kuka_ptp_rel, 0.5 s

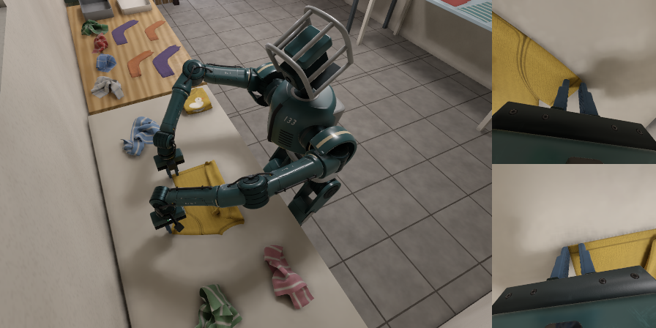R joints 105 23 -125 79 -69 65 -43, 536 -146 877, 0 0 -100, -100 0 0, 19. L joints 94 8 -116 45 112 -75 -56, 611 105 879, -1 0 -100, 100 1 -1, 19. Torso joints 369. Base. Camera 602 683 1879, -29 -57 -77, -90 44 1

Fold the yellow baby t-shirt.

R: PTP_REL {A1 -0.58, A2 -0.08, A3 -0.19, A4 0.11, A5 -0.40, A6 -0.60, A7 0.30}
R: GRIP(15.9)
L: PTP_REL {A1 -0.99, A2 -0.37, A3 0.06, A4 -0.97, A5 -0.32, A6 0.38, A7 -0.42}
